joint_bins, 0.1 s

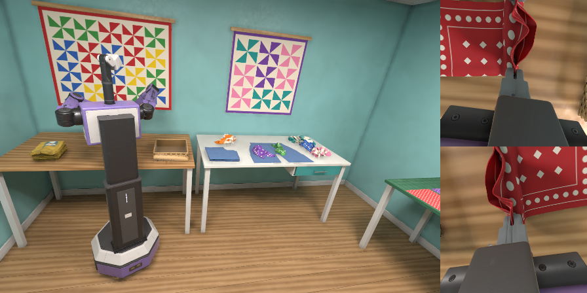R joints 121 30 30 104 111 61 48, 440 -197 127, -21 5 -98, 40 91 -4, 3. L joints 102 -9 63 106 53 67 -105, 328 -149 128, 28 -20 -94, -51 -86 3, 3. Torso joints 832. Base. Camera -1484 265 881, 72 -57 -39, -59 -80 9

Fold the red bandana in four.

127 125 130 125 130 130 130 15 128 132 128 131 127 128 131 0 128 128 128 128
